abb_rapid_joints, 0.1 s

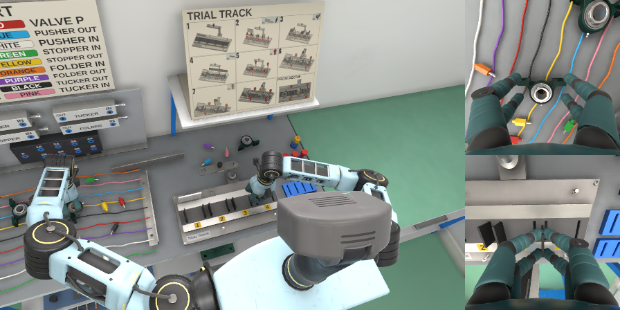R joints 47 43 -70 116 -122 94 -23, 381 -133 71, -1 -1 -100, 0 -100 1, 0, tips 18 -6 130, 19 7 131, -19 7 130, -19 -6 130. L joints 87 55 -117 62 -88 68 31, 507 496 55, -8 19 -98, 93 37 0, 64, tips 19 40 131, 19 -40 131, -19 -40 131, -19 40 131. Torso joints 792. Base. Camera -3 254 1107, 46 -29 -84, -30 -94 15
T_ROB_R: MoveAbsJ [47.4,42.8,-69.9,116.2,-121.6,93.9,-23.0], vmax, fine, tool0;
T_ROB_R: g_MoveTo 0.0;
T_ROB_R: Set_thumb [18.3,-6.1,130.1];
T_ROB_R: Set_index [18.6,7.1,131.0];
T_ROB_R: Set_middle [-18.6,6.8,130.4];
T_ROB_R: Set_ring [-18.6,-6.3,130.4];
T_ROB_L: MoveAbsJ [86.6,55.1,-117.4,62.4,-88.4,68.1,31.3], vmax, fine, tool0;
T_ROB_L: g_MoveTo 63.5;
T_ROB_L: Set_thumb [18.6,40.0,131.2];
T_ROB_L: Set_index [18.6,-39.8,131.3];
T_ROB_L: Set_middle [-18.6,-39.8,131.3];
T_ROB_L: Set_ring [-18.6,39.8,130.8];
Set_torso [792.1];
Set_base [0.0,0.0,0.0];

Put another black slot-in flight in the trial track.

T_ROB_R: MoveAbsJ [47.2,41.0,-70.6,114.8,-122.8,93.3,-22.6], vmax, fine, tool0;
T_ROB_R: Set_thumb [18.3,19.7,113.0];
T_ROB_R: Set_index [18.6,-31.5,100.3];
T_ROB_R: Set_middle [-18.6,-29.4,101.0];
T_ROB_R: Set_ring [-18.6,29.8,101.1];
T_ROB_L: MoveAbsJ [86.6,55.2,-117.4,62.4,-88.4,68.2,31.3], vmax, fine, tool0;
T_ROB_L: g_MoveTo 63.8;
T_ROB_L: Set_thumb [18.6,39.9,130.8];
T_ROB_L: Set_index [18.6,-40.1,130.9];
T_ROB_L: Set_middle [-18.6,-40.1,130.9];
T_ROB_L: Set_ring [-18.6,40.4,130.6];
Set_base [-0.1,0.1,0.0];
